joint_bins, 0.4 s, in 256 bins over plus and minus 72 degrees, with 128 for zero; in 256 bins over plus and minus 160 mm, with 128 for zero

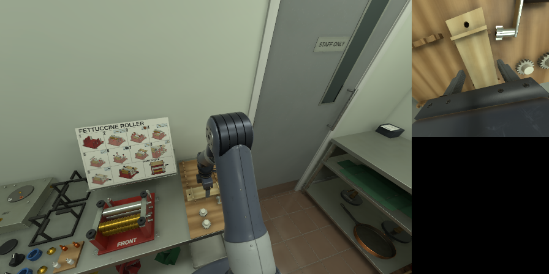R joints -2 44 95 0 41 91, 493 13 48, 0 0 -100, -100 -1 0, 76. Torso joints 568. Base. Camera 26 132 749, 78 -20 -59, -25 -97 0

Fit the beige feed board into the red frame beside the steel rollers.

127 133 128 127 124 130 142 128 128 128 128
